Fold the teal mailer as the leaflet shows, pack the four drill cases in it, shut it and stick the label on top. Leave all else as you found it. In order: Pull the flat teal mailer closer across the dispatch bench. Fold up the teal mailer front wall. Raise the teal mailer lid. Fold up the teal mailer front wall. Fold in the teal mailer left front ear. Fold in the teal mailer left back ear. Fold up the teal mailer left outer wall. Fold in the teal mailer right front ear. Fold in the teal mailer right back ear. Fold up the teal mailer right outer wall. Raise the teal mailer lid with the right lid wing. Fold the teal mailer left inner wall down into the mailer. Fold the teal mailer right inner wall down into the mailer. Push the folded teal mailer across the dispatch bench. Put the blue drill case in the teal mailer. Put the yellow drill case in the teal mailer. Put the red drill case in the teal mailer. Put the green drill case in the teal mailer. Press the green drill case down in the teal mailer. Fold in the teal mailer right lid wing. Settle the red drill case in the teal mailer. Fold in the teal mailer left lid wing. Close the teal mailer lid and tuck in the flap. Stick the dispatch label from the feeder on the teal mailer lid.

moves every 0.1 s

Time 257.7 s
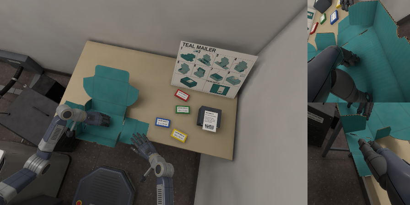C571 R486751263490599505437489577030t556604574i527643597m504654601r482645597l460621588e516690164 L418754303500600501400500507079t515498625i521403627m504406625r488404621l472396602e355725245

R471517456509504504500e472522441 Lt500493500i500501500
R471519459509504504500m500501498e468517445 Lt500492500
R478530472506503503500m500502497e479509469
R487544488503501502500e493508496 Lt500495500
R495550502m500503497l500499500e498516513 Lt500498500i500499500
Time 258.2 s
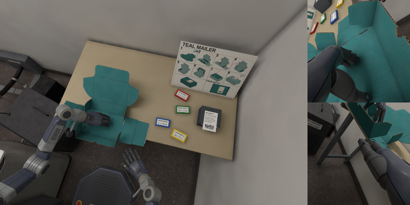C571 R472768244484596522443473578029t556604574i527643597m504651605r482645597l460621588e504698143 L418754302500600501400500506078t515497625i521403627m504405625r488404621l472396602e355725245

R501546512e495525520 Lt501500500i500498499m500500501
R505529525e499522527 Lt500501500
R508509535m500502498l499504495e507512533 Li500497499
R507488527m500501499e513496523 Lt500501500
R505472513m500501499e515482508 Lt500501500
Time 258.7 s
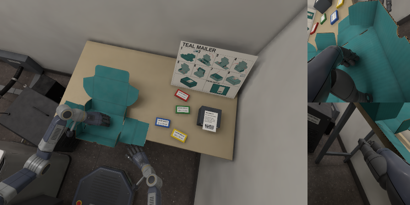C571 R475779256484596521443473578030t556604574i527643597m504655601r482645597l460620589e506706157 L418754303500600501400500507081t516499625i521400626m505407625r488404621l472396602e355725245

R503463506501498500500e516476504 Lt500501500m499498501
R501462506501494500500e515477506 Lt499502500
R497464510500490500500e513482514
R491466515500488500500m500500499e512486521
R482473516500490500500i499501499e510489524
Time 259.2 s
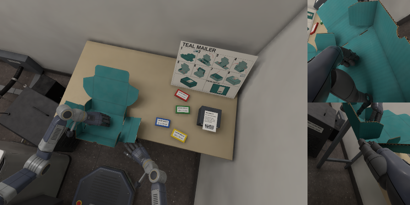C571 R474759261482596519433473569028t556604574i528641599m504653603r482645597l460620588e514694163 L418754302500600501400500507081t515499625i521399626m504407625r488404621l472396602e355725245

R475481514500493501500m500503496e507492522
R484490508m500502498 Lm500497501
R499498501i499503497
R514510489500504500500i500503497 Li500499500
R523519477500509500500i500503497m501500500
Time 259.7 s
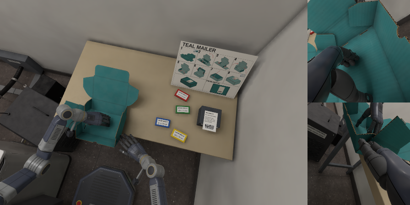C571 R471756263480596518431473567030t556604574i526643597m504654601r482645597l460621588e515693166 L418754303500600501400500507081t515499625i521399626m504407625r488404621l472396602e355725245

R522516464500507500500i501502498e486506455
R516505453500503499500i501500500m500499501e485496451
R509489453500502499500i500499501e486485452
R504476460i500498502e489476459
R501481475i500499501e495479477
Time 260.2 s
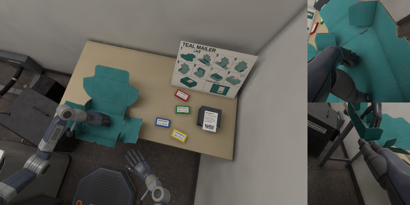C571 R479755240482596521436472572030t556604574i527644597m504653602r482645597l460621588e507689140 L418754302500600501400500506081t515499625i521398626m504407625r488404621l472396602e355725245

Rl500502497
hold
R500500501
Rl500500499
Rt509494503i499496504m500499501
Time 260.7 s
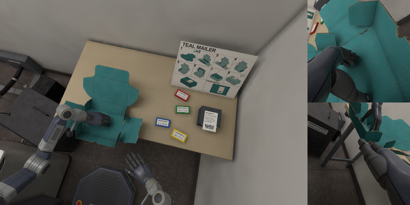C571 R480753238482596520436473572030t556604574i527643597m504653602r482645597l461620589e507687139 L418754303500600501400500506081t515499625i521398626m504407625r488404621l472396602e355725245

Rt522470519i498486514m500489510r501495505
Rt515441537i496477520m500475518r503484514l502499501
Rt483418545i496470521m500464518r504475518l506493507
Rt445416530i497479512m500470512r504472516l508492507
Ri498486506m500481505r503480510l508491507
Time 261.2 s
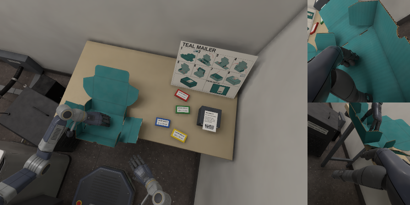C571 R480753238482596520436473572081t551517624i522611622m504616624r486619617l467611597e507687139 L418754303500600501400500506081t515499625i521398626m504407625r488404621l472396602e355725245

Rt470470499m500490502r501488505l505493505
Rt489488497
Rt493495499
Rt494499500
hold
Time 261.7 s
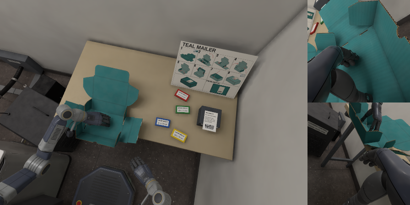C571 R480753238482596520436473572096t517488623i521606624m504606626r487607622l472605602e507687139 L418754303500600501400500506081t515499625i521398626m504407625r488404621l472396602e355725245

R500496505498502502500t498502501i500499501m500499500r500498500l500499501
R504488515495506507500
R507482523493509511500t500502501i500497501m500497500r500497500l500498501
R507480526492510512500
R507479526491511512500i500498501m500501500r500497500l500498501e515487524
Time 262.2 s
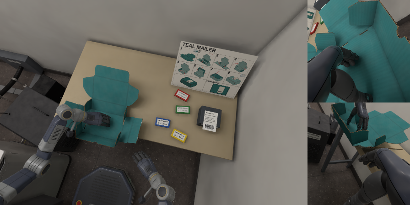C571 R482746247470594514449472581096t515490624i521603625m504603626r487604622l472602603e512684147 L418754303500600501400500506082t515499625i521398626m504407625r488404621l472396602e355725245

R508479525491511512500t500507502i500495501m500499500e513487522
R508480525492510512500t500502500i500497500l500502499e511489523
R507480525492510512500t500502500m500496500r500498500l500500501
R507480525492511512500t500501500i500499500m500496500r500496500
R507481525492511512500t500502500m500496500r500497500l500497502
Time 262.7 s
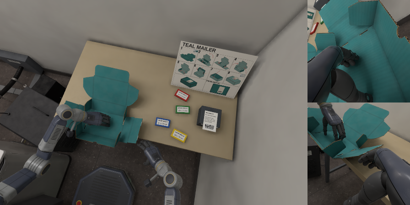C571 R486735260450587506473478594091t515494625i521599625m504600626r487600622l472601604e518678159 L418754303500600501400500507082t515499625i521398626m504407625r488404621l472396602e355725245

R507482526492511511500t500511502i500494501m500499500r500497500l500496502
R506483526492511511500t500501500i500499500m500499500l500499501e504499521
R506483526491510512500t500502500i501500500r500497500l500497501e503502521
R506484527491510512500t500514501i500494501m500495500e502504522
R505485528492511512500t500501499i500497500r500497500l500498501e501504520
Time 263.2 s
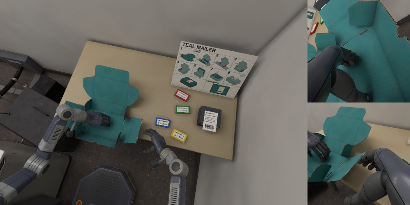C571 R490725275433574505497491600078t515503626i521595626m504597626r487596621l473594607e521677171 L418754303500600501400500506082t515499625i521398626m504407625r488404621l472396602e355725245

R504488528492511512500t500498499i500499499m500496500e500505521
R503491529492511512500t500496499i500500499m499496500r500497500l499500500e500504524
R502494531492511512500t500499500i500501500m499500500l500499500e499504526
R500497531492511512500t500512500i500495501m500497500r500496500l500498501e497507525
R499501531491510511500t500502500i500496500m500497500
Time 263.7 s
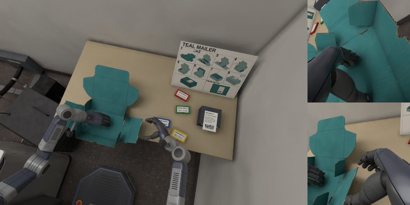C571 R491719292418557510518509598072t515505625i521592626m504592626r487591621l472593608e520679185 L418754303500600501400500507082t515499625i521398626m504407625r488404621l472396602e355725245

R498505531491510511500t500508500i500495500m500496500r500497500l500497501
R497507531492511512500t500497499i500503499m500499500
R496510530492511512500t500500499i500498499m500496499r500497500l500497501e491514524
R495512529492511512500t500508500i500495500
R494515528491511511500t500501500i500499500m500499500l500498500
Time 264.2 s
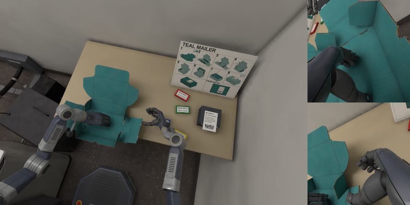C571 R490724309410539519532531590062t515510625i521586625m504586625r488587621l472589609e516684199 L418754303500600501400500506082t515499625i521398626m504407625r488404621l472396602e355725245

R493516527491511511500t500504500i500497500m500498500r500498500l500498500
R492517526492511512500t500511499i500492500m500495500r500496500l500497500e486515522
R493517527492511512500t500499500i500499500m500499500l500498500e483517523
R492517527491511511500t500508499i500495500m500496500r500496500l500497500e482513524
R489516527491511511500t500495500i500499500e482508525
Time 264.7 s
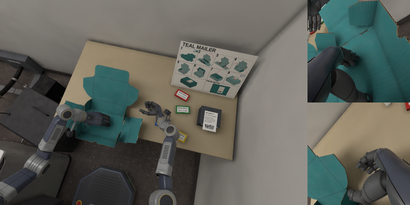C571 R486732325408522532539553575051t515516624i521582626m504583625r488582621l472584609e508691213 L418754303500600501400500507082t515499625i521398626m504407625r488404621l472396602e355725245

R483514525493509510500t500498500i500499500m500499500r500497500l500497500e481509523
R471508519496505507500i500499500m500498500e486507516
R461503514498502503500t500501500i500499500m500500501r500498500l500498500
R457499511t500508499i500496499m500498500
R460496505502498501500t500504500i500495500m500495500r500495500l500496500
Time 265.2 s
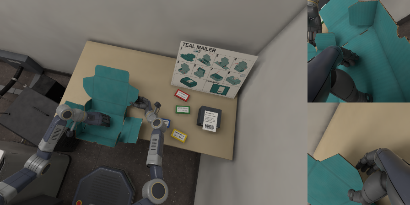C571 R470736335409514539539563567047t515517624i521578625m504580625r488579622l472581609e501694221 L418754303500600501400500507082t515499625i521398626m504407625r488404621l472396602e355725245

R468490496507493503500t500504500i500495500r500495500
R477486488510489501500t500502500i500496500m500490500r500495500l500495500
R483485485511488497500t500503500i500501500m500495500r500495500l500496500
R488487485512489493500t500503500i500502500m500495500r500495500l500496500e504502492
R492490486512491490500t500503500m500495500r500495500l500496500e506499492
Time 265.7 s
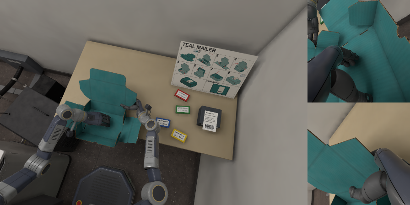C571 R457729329404511524527549583035t515523624i521575625m504571625r488571622l472574609e501698217 L418754303500600501400500506082t515499625i521398626m504407625r488404621l472396602e355725245

R494492487511492488500t500509500r500495500l500495500
R495492487511493487500t500507499i500496500m500499500r500498500l500497500
R495492485512494488500t501516495i500489498m500497498
R494494483514496490500t503527489i500482496m500493497
R494496482515498491500t503525489i500485496m500493497
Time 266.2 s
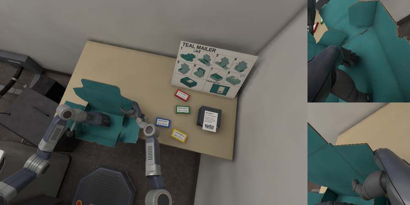C571 R455726321406528518525521595008t517543619i521565624m504565624r488567622l472570610e505700209 L418754303500600501400500507082t515499625i521398626m504407625r488404621l472396602e355725245

R493496480516498491500t503520489i499487496m500493497e502515476
R493496483514499492500i499488496
Rt502516491i499485495m501491497l501499500
R497498498501499498500t503519489i500481493m501487496r500493500l501492500
R498498500t503520488i500481493m501487496r500492500
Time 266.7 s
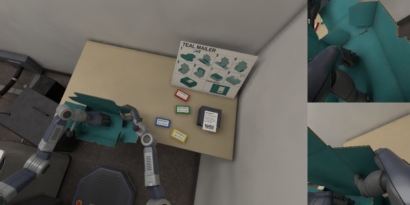C571 R454725314409533523525501597000t517549617i521561623m504562624r488566622l473567610e505706200 L418754303501600501400501506082t515500625i521398626m504407624r488404621l472396602e355725244

Rt503522487i499481492m500486495r500493500l500493500
Rt503524486i498481492r500494498l500497499
Ri499480492m500487495r501493497l500497499
Rt504525485m501486495l501497499
R497501500499499499500
